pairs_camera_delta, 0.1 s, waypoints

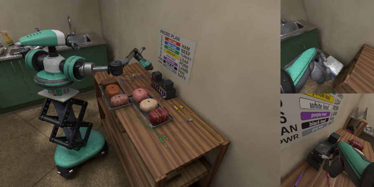R 95 -223 1579, 36 66 66, 67 32 -67, 1, tips 18 35 106, 19 56 107, 6 46 62, -10 43 56, -22 42 50. L -678 -479 1840, 59 70 41, -6 54 -84, 11, tips 17 -28 106, 17 -66 108, 6 -44 74, -10 -40 66, -21 -39 60. Base. Camera 905, 0 -82 -57

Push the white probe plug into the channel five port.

R: position x=+18 y=+44 z=-66 rotation rx=-1.3 ry=+4.5 rz=+2.3 grip=-1 thumb thumb_x=+2 thumb_y=+12 thumb_z=-7 index index_x=+2 index_y=-11 index_z=-7 middle middle_x=+0 middle_y=-1 middle_z=+0 ring ring_x=-1 ring_y=-1 ring_z=+0 little little_x=+1 little_y=+0 little_z=+0 | L: position x=+0 y=+0 z=+0 rotation rx=+0.2 ry=+0.0 rz=-0.1 grip=+1 thumb thumb_x=-1 thumb_y=+0 thumb_z=+0 index index_x=+0 index_y=+1 index_z=+0 middle middle_x=-1 middle_y=+0 middle_z=+0 ring ring_x=+0 ring_y=+0 ring_z=+0 little little_x=+0 little_y=-1 little_z=+0 | base forward=+0 left=+0 turn_left=+0.0
